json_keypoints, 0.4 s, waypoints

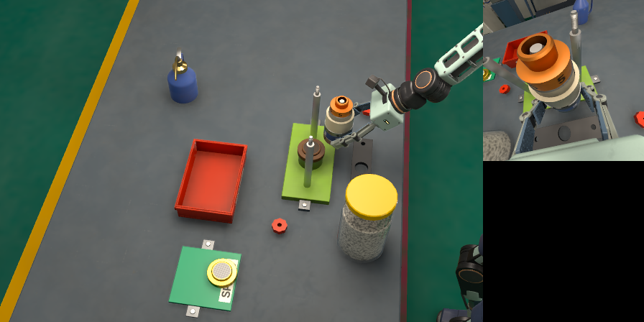R 560 -97 119, 70 11 -71, 14 -99 -1, 74. Camera 444 967 1416, 21 -56 -80, -95 -30 -4
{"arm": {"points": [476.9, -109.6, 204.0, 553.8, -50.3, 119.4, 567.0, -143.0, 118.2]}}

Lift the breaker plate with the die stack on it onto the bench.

{"arm": {"points": [501.6, -253.6, 162.5, 580.6, -199.2, 78.9, 592.1, -282.8, 77.9]}}
